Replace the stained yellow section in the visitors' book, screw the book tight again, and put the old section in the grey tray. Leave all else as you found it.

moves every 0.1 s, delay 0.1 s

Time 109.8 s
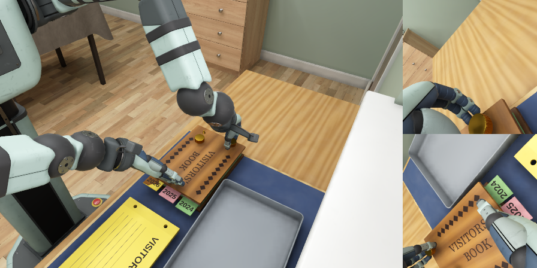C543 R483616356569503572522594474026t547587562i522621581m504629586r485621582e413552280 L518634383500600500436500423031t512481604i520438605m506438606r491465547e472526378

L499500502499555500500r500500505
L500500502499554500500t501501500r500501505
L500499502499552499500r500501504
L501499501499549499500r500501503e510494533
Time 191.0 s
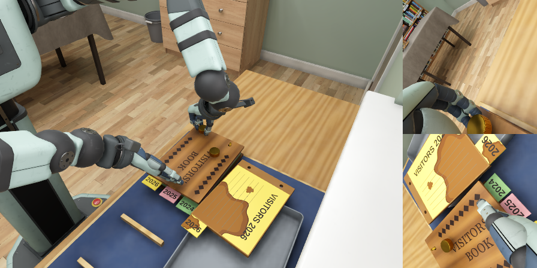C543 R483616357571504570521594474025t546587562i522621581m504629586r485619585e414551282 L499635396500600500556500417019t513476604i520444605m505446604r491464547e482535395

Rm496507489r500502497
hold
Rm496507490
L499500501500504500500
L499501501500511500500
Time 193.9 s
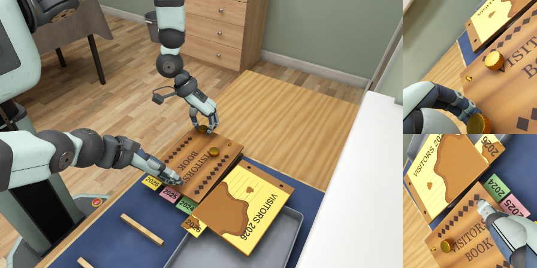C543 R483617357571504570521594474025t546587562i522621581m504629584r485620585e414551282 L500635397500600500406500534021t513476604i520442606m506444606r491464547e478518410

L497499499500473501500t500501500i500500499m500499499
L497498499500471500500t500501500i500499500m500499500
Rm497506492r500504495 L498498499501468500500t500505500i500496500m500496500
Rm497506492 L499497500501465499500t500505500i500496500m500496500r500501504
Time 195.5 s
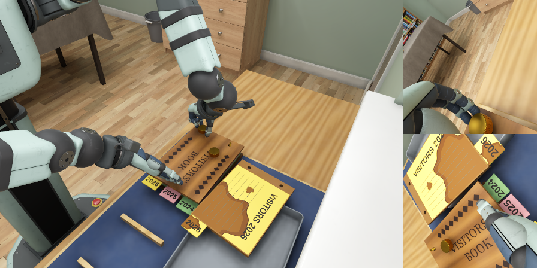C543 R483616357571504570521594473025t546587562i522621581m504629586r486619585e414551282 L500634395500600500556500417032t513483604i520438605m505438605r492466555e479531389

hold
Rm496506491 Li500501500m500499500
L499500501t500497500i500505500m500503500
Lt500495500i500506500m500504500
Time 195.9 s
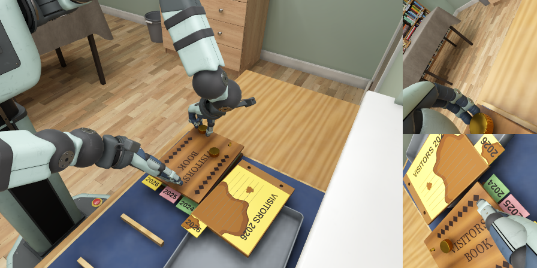C543 R483617357571504570521594473025t546587562i522621581m504629586r486619585e414551282 L500633395500600500557501418032t513483604i520439606m505438605r492466555e479531390

Rm496506493 L500500501500501499500i500500499
L500499500t500496500i500499499m500504500
Lt500496500m500504500
L499500500500504500500t500498500i500503500m500501500
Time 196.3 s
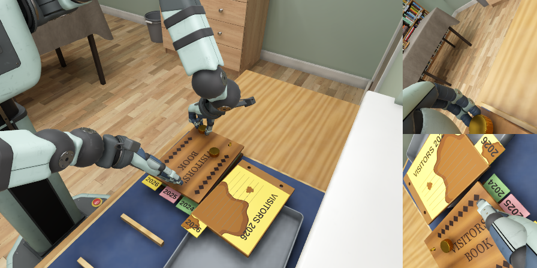C543 R483616357571504570521594473025t546587562i522621581m504629586r486619585e414551282 L500633395500600500556500417024t513478604i520440605m505442605r492466555e479531390

L499500501500524500500t500495499i499506500m500502499r500500498
L498500501500545500500t500494498m500503498
Rm496506492 L497500501500555500500t500492498i499506499m500504499r500500497
L497500501500556500500m500504499
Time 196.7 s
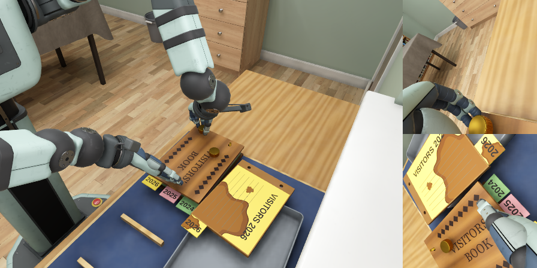C543 R483616357571504570521594473025t546587562i522621581m504629586r486619585e414551282 L500634395500600500515500401021t513477604i520442605m505443605r492466554e475525383

Rm497506491 L498500502499556500500t500492498r500500498
Rm497506492 L498501502499556500500t499491498i500506499m500504499r500500498
Rm497504494r500502497 L498501502499557500500t499489497i500507499m500504499r500500498e497493502
Rm496503495 L499501502500555500500t499488497r500500498
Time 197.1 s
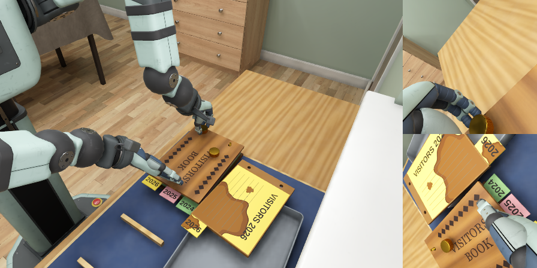C543 R483616357571504570521594474025t546587562i522621581m504629586r486619585e414551282 L499634396500600500436500423020t514476604i520442605m505444605r492466551e470520380

Rm496505492 L499501502500548500500t499489497i499507498r500500498
Rm496507490 L499501502499541500500m500505498r500499498e506496517
Rm496506492 L499502502499537501500e503496512
L499501502499534500500e506497518
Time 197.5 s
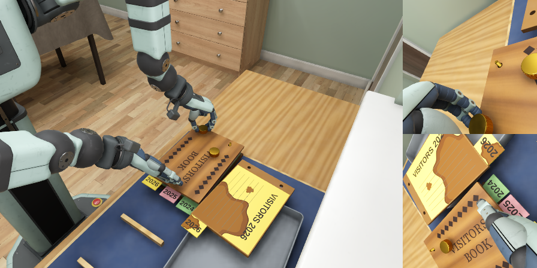C543 R483617357571504570521594473025t546587562i522621581m504628585r486619585e414551282 L499634396500600500402500481020t514476604i521442605m505444605r492465548e472517386

L499501501499531500500i498508498r500499499
L500501501499530500500
L500501501499526500500
L500501501500515500500
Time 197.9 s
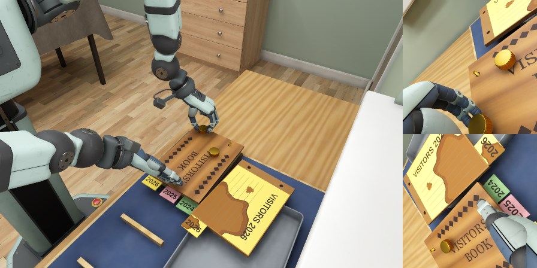C543 R483617357571504570521594473025t546587562i522621581m503628585r486619585e414551282 L499634397501600500404501527020t514475604i520442605m505444605r492464547e477517402

L500501501500506501500
hold
hold
L499500501500499500500t499493498i500505499m500503499
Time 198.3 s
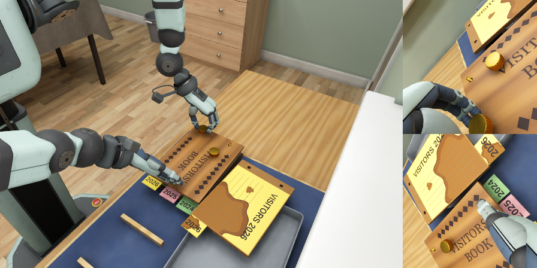C543 R483617357571504570521594473025t546587562i522621581m503629585r486619585e414551282 L500634397500600500406500535020t514476604i520442605m505444605r492464547e477517405

L499501500500497500500t500498500i500501500m500501500
L498501500500487500500t500501500i500499500m500499500
L498501500500476501500e492498467
L497501500501471501500t500501500i499499500m500499500
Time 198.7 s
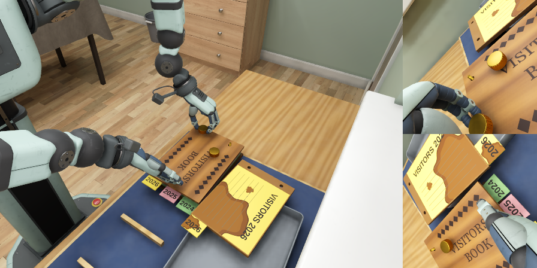C543 R483617357571504570521594473025t546587562i522621581m504629585r486619585e414551282 L499634397500600500403500523023t514477604i520440606m505442605r492464547e476517397

L498500500501470500500t500501500m500499500
L499499499501467499500t500503500i500497500m500497500
Rm497506494 L499498499501464499500t500503500m500497500
L499498500500461499500m500498500
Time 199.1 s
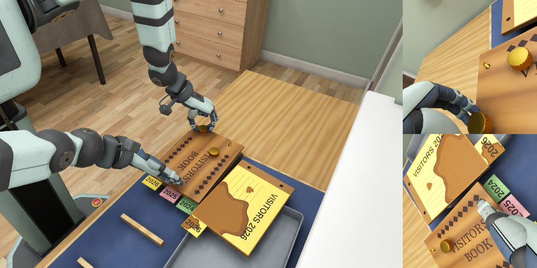C543 R483617357571504570521594473025t546587562i522621581m504629585r486619585e414551282 L499634396500600500403500477027t514479604i520438606m505440605r492464547e469519379

Rm497506492 L500499500500453499500t500503500i500500499r500501502
Rm497504494 L501500499501446500500i500502500r500501504
Rm497503495 L501499498501444500500t499502500r500502505
Rm496506491 L500499498500444500500t499502500r500501505
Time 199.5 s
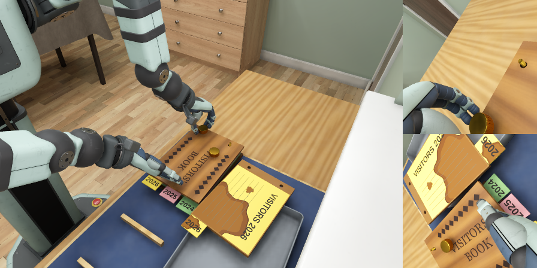C543 R483617357571504570521594474025t546587562i522621581m504628587r486619585e414551282 L499634396500600500442500419031t513481604i520438605m505439605r492465550e467521375

L500499499500443500500r500500504
L500499500501443501500r500500503
Rm497507490 L500499500501444501500
Rm496507490 L500499500500448500500
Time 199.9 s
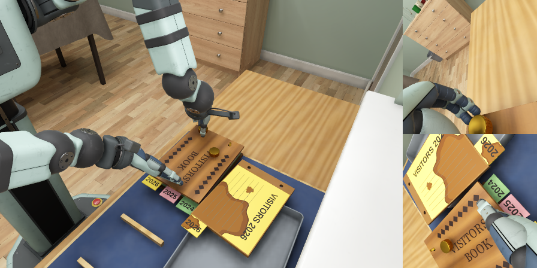C543 R483617357571504570521594474025t546587562i522621581m504628587r486620585e414551282 L500633395500600500522500402032t513483604i520439606m505439605r492466555e475527382

Rm496507489r500499500 L500499500500469500500
L499499500
Rm496504493 L498499500500499500500
Rm496507490r499504495
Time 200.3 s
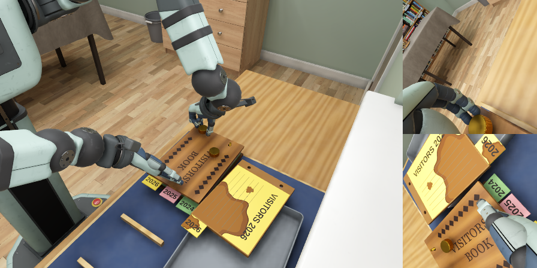C543 R483616357571504570521594473025t546587562i522621581m504629586r486617588e414551282 L500633395500600500557500418032t513483604i520439606m505439605r492466555e478529387

Rm496504494r499505494
Rm496505493 Lt500498500i500503500m501502500
Rm496507490 L500500500t500495500i500506500m501505500
Rm496507489 L500500500500501500500i500506500
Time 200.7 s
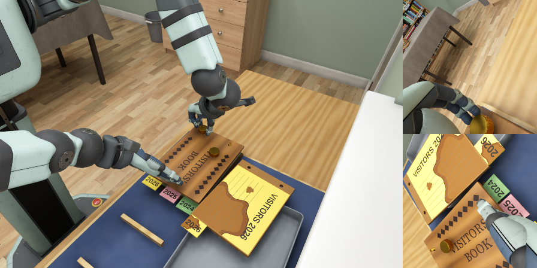C543 R483617357571504570521594473025t546587562i522621581m504628586r485619586e414551282 L500633395500600500557500418029t513482604i520440606m505440605r492466555e478529387

Rm496508488 Lt500496500i500501499m500505500
L500500499t500497500i500500499m500499500
Lt500499499i499504499m500501499
L500500499500506500500t500494498i499507499m499504498r500500498
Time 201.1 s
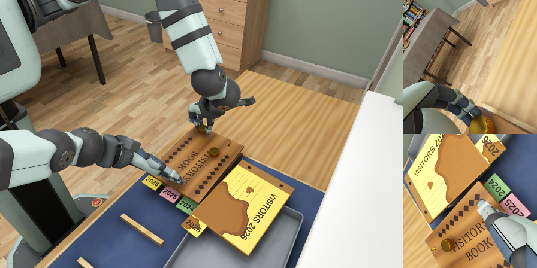C543 R483616357571504570521594474026t546587562i522621581m504630585r485619585e414551282 L500633395500600500556500417024t513478604i520441605m506441605r492466555e478529387

Rm496506489 L499500500500526500500t501492498i499509499m499506498
Rm496506489 L498500500500546500500t501491498i499509498m500506498r500500497
Rm496506489 L498500500500556500500t501490498m500505499
Rm496506488 L498500501499557500500r500500498
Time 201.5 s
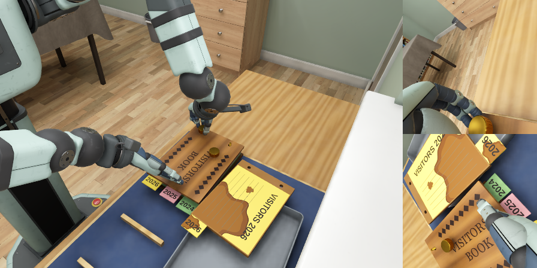C543 R483616357571504570521594474026t546587562i522621581m504629585r485619585e414551282 L500634395500600501513501401021t513477604i520443605m505444604r492466553e472524379

Rm496506489 L498500501499557500500r500500498
Rm496506487 L498501502499556500500t500490497r500500498
Rm496506488 L498501502499556500500
Rm496507486 L498501502500554500500r500500498
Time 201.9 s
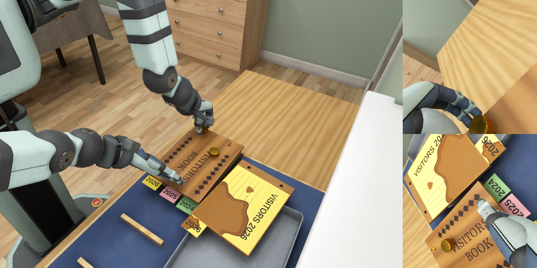C543 R483616357571504570521594474025t546587562i522621581m504629585r485619585e414551282 L500634396500600500435500424020t514477604i520443605m505444605r492466550e467520374

Rm496507488 L498501502500547500500
Rm497506490 L498501502499539500500e510499517
L498502502499534500500r500499499
Rm497507492 L498501501499532500500
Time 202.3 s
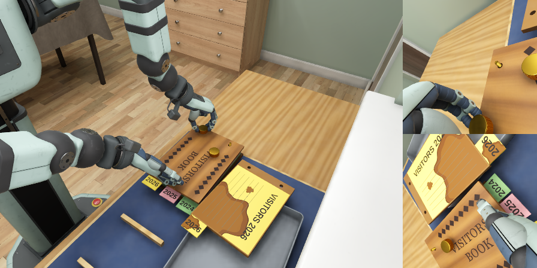C543 R483617357571504570521594474025t546587562i522621581m504628581r485619585e414551282 L500634396500600500402500480020t514476604i520443605m505444605r492466549e470518381

Rm497507493 L499501501499531501500
L499502501499530501500t499491498i499509498r500499499
Rm496507493 L500501501499528500500e514504543
Rm496506494 L500501501500517500500
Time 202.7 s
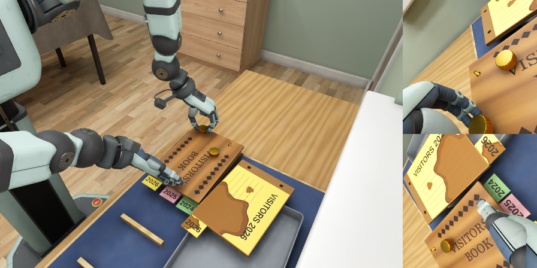C543 R483617357571504570521594474026t546587562i522621581m504629582r485620585e414551282 L500634397500600500403500525020t513476604i520443605m505444605r492465548e477517401

Rr500499500 L499501501500507500500
hold
Rm496506493r500503496
Rm497506494 Lt500492498i499506499m500503499
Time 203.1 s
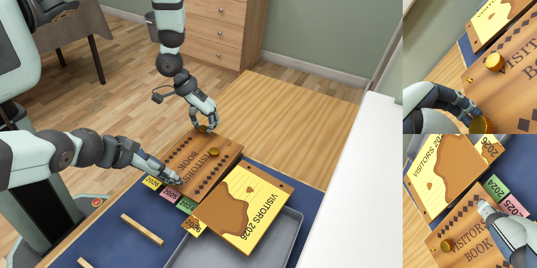C543 R483617357571504570521594473025t546587562i522621581m503629584r486617588e414551282 L500634397501600500407501536020t513477604i521443605m505444605r492464547e477518403

L499501501500499501500t500497500i500502500m500501500
L499501501500497501500t500501500i500500499m500499500
Rm496506492 L498501500500487501500i500500499e496498485
Rm496505493 L497501500501476501500t500501500i500499500m500499500e492498470
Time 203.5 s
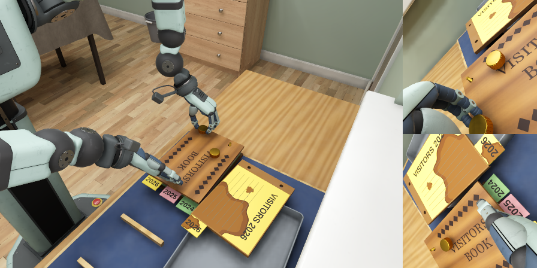C543 R483616357571504570521594473026t546587562i522621581m504629585r486619585e414551282 L500634397500600500405500532023t513478604i521442605m505443605r492464547e477517401

L498500500501471500500t500501500m500499500
Rm496504494 L498499500501470500500t500503500i499498500m500498500
L499499499500467499500t500503500i499498500m500497500
Rm496505493 L500499500501464499500m500498499
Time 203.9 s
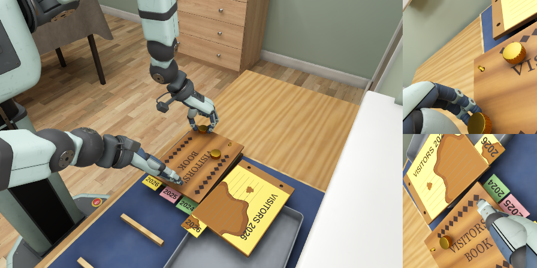C543 R483617357571504570521594473025t546587562i522621581m504629586r486619585e414551282 L499634396499600500401499490027t513479604i521439606m505440605r492464547e471518383

Rm496506492 L500499500501461499500
L500499499501453500500t500501500m500501500r500500501
Rm496506491r500499500 L500499499500446500500t500502500m500500501r500501504
Rm496505492 L501499499500443499500r500502505
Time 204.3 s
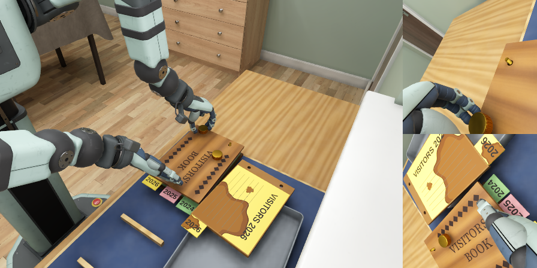C543 R483616357571504570521594473026t546587562i522621581m504629586r486619585e414551282 L499634396500600500426500433030t513481604i520438606m505439605r492465548e467520375

Rm496504494r500503496 L500499499501443500500r500501505
Rm496506491 L500499499501444501500r500501504
Rm496503495 L500499499500443501500r500500503
Rm496506490 L501499500500443500500
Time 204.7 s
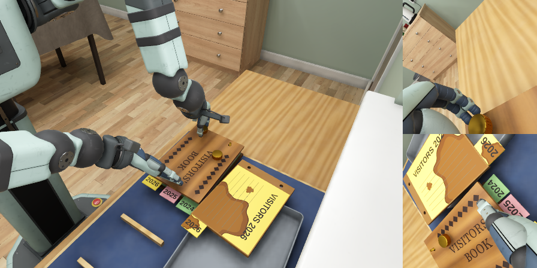C543 R483617357571504570521594473025t546587562i522621581m504628587r486619585e414551282 L500634395500600500500500400031t512482604i520438606m505438605r492466554e473525380

L501499500501449500500
Rm496507489 L499499501501469501500
hold
Rm496506489
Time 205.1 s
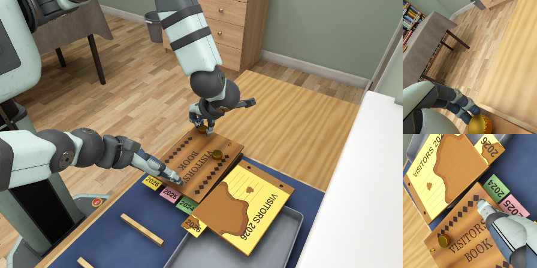C543 R483617357571504570521594473025t546587562i522621581m504629586r486619585e414551282 L500633395500600501557501418031t513482604i520438606m505438605r492466555e478529387

Rm496506489 L499500499
Rm496503493
Rm496506489 Lt500499501i500504500m500503500
Rm496505489 Lt500496501i500506500m500505500
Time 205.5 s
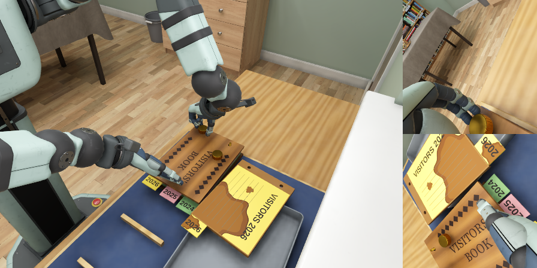C543 R483617357571504570521594473025t546587562i522621581m504628585r486619585e414551282 L500633395500600501556501417031t512482604i520439606m505439605r492466555e478530387

Rm496505490 L500500500i500507500m500505500
Rm496506491r500499500 Lt500495500i499501500m500501500
Lt500497499i499504499m500502499
Rm496506493r499503496 Lt501494498i499506498m500504498r500500498
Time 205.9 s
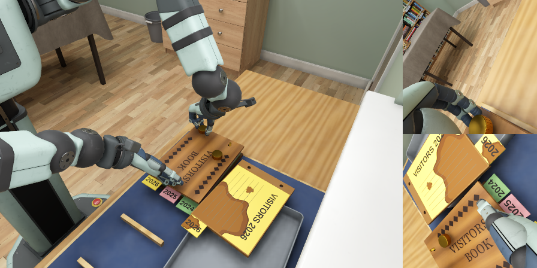C543 R483617357571504570521594473025t546587562i522621581m504628582r486618587e414551282 L500634395500600501556501417024t513478605i520441606m505442606r492466555e478530387

Rm496506494 L499500499500506499500t501490497i499509498m500506498
L499500499499527499500t501490497m500506498r500500497
Rm496506494 L498500500499547500500i499508498
Rm496506494 L498500500500555500500r500500498
